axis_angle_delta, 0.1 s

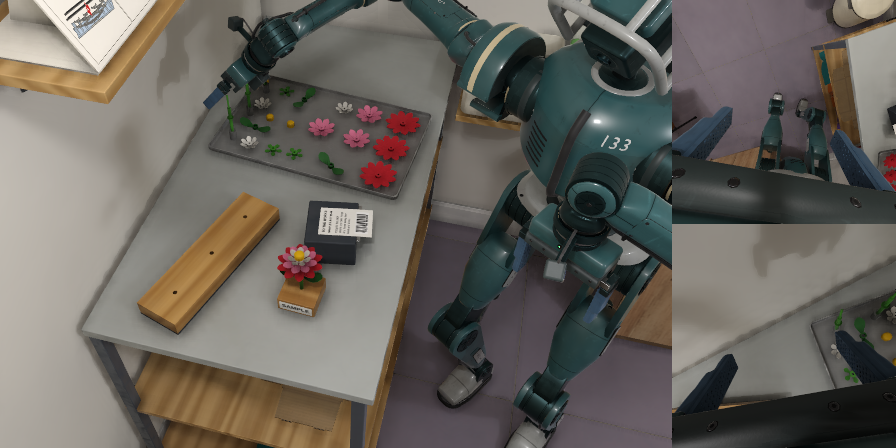R 359 -688 250, 30 -56 -77, -94 -32 -13, 110. L 390 147 400, 0 0 -100, 0 -100 0, 110. Base. Camera 997 346 1197, -44 -47 -76, -73 68 0

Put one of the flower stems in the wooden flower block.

right position: -2.5 -0.7 -0.5; rotation: 0.16 0.90 -0.40 6.2
left position: 0.0 0.0 0.0
